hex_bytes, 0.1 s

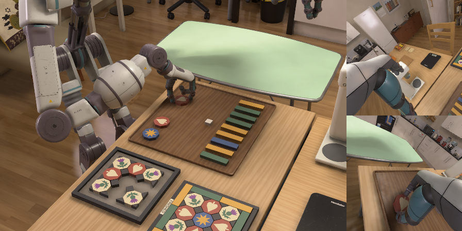R 20 1109 1626, 0 100 0, 97 0 25, 34, tips 21 20 153, 22 95 155, 9 54 91. L 370 636 1437, 0 100 0, -65 0 76, 119, tips 22 14 152, 30 -130 154, 6 -130 154. Camera 1135, -1 59 80, 100 1 0

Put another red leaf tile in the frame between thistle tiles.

8007FF7E6800800800D857F78148008037EB80080080A7E6800800800800800800000800800800800800800800800800
